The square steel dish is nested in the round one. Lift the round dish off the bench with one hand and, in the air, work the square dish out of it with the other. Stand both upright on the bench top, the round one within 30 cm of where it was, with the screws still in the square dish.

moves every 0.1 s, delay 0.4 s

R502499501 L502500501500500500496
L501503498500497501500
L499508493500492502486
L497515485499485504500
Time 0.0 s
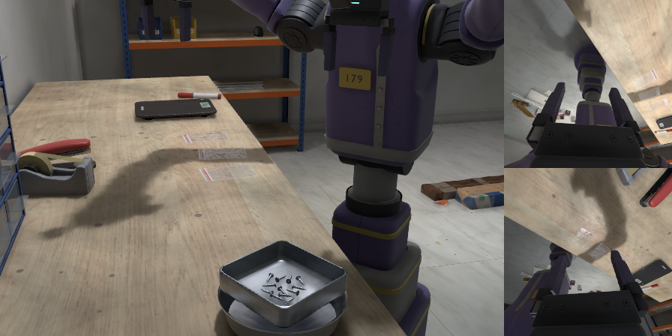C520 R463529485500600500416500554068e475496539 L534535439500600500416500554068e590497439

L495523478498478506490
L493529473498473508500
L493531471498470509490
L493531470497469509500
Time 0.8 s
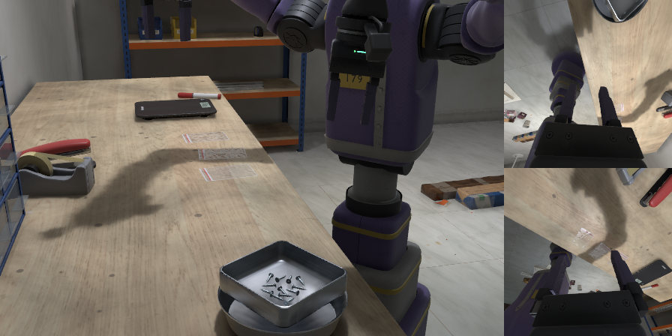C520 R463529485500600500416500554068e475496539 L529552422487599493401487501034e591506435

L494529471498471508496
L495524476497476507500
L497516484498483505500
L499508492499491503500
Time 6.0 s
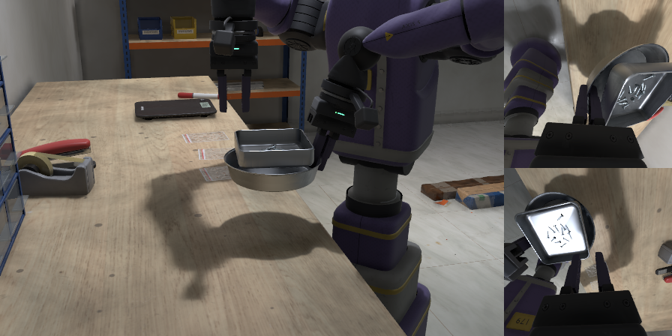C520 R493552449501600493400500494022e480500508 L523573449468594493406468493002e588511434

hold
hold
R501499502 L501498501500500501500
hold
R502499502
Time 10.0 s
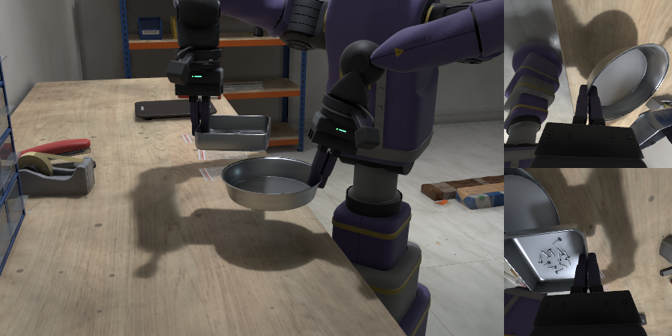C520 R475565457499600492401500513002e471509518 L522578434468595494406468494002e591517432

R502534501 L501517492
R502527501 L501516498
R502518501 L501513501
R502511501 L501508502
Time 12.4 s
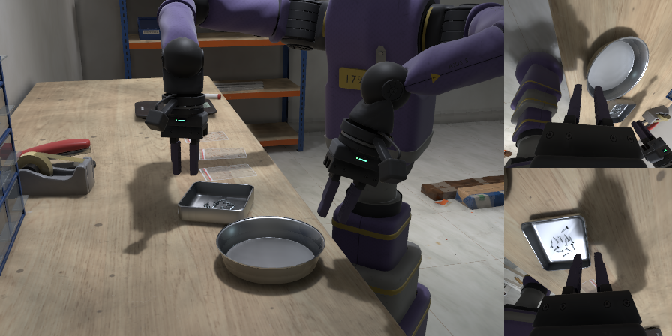C520 R471579461499600492402501518018e469517520 L526578419467594493406467495018e595519432

L501499501
hold
hold
hold
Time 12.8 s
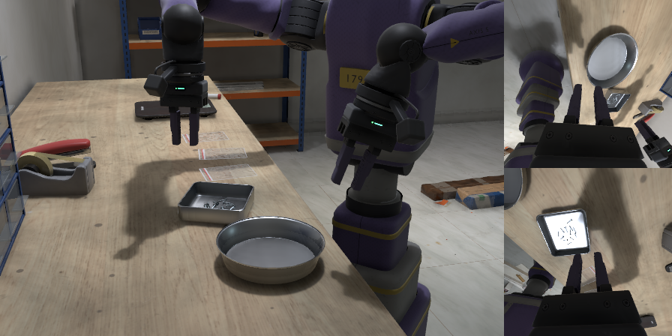C520 R471568462499600492402501518018e470511522 L530569419467594494406467495018e600514433

hold
hold
hold
hold
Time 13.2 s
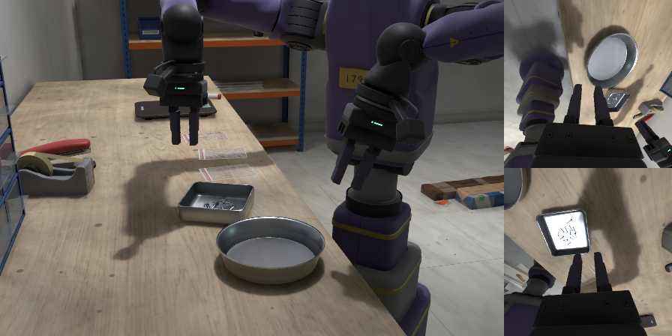C520 R471568462499600492402501518018e470511522 L530569419467594494406467495018e600514433

hold
hold
hold
hold
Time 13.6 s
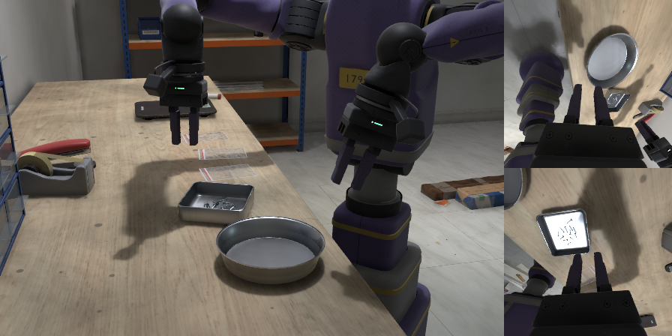C520 R471568462499600492402501518018e470511522 L530569419467594494406467495018e600514433

done
